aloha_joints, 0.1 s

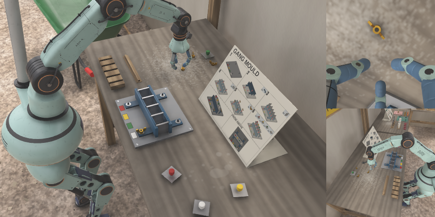R joints 0 39 74 -1 59 95, 584 1 75, -1 -1 -100, -7 -100 1, 38, tips 0 -27 147, 23 14 147, -23 13 147. Torso joints 256. Base. Camera -124 -1120 1076, 35 62 -70, 87 -49 0
[-0.005, 0.676, 1.287, -0.010, 1.032, 1.652, 0.27, 0.000, -0.027, 0.147, 0.023, 0.014, 0.147, -0.023, 0.013, 0.147, 0.256, 0.000, 0.000, 0.000]

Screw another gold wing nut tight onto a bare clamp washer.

[-0.048, 0.800, 1.071, -0.018, 1.123, 1.514, 0.27, 0.000, -0.027, 0.147, 0.024, 0.014, 0.147, -0.023, 0.014, 0.147, 0.256, 0.000, 0.000, -0.001]
